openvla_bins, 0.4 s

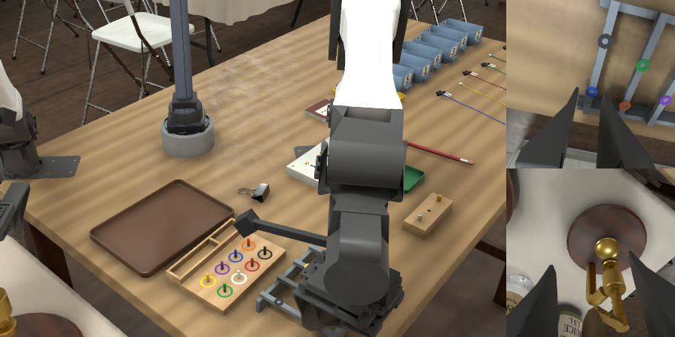R -327 78 690, 1 86 52, 100 -3 4, 75. L 74 179 683, 2 84 54, 61 -44 65, 25. Camera 577, -1 -82 -57

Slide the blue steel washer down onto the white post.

128 128 128 128 128 128 255 128 131 130 127 128 128 85
